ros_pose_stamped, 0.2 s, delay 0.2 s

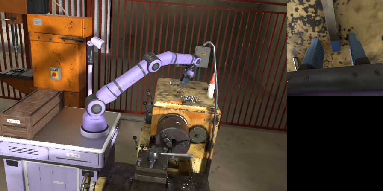R 816 356 1250, -34 -6 -94, -19 98 1, 49. Camera 652 -1535 1810, -7 93 -35, 99 10 8
pose: {position: {x: 0.8162, y: 0.3562, z: 1.2501}, orientation: {x: 0.095, y: -0.980, z: 0.013, w: 0.173}}
gripper: {position: 0.0489}

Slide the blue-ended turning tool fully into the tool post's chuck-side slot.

pose: {position: {x: 0.8157, y: 0.3582, z: 1.2499}, orientation: {x: 0.095, y: -0.980, z: 0.013, w: 0.173}}
